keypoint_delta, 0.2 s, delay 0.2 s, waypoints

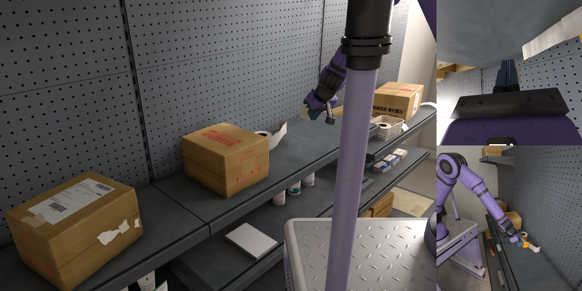R 326 406 1137, -16 83 54, -96 0 -29, 0. Camera 517, -3 41 91, 100 6 0

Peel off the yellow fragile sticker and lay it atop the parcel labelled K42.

R463460482513512484503510485
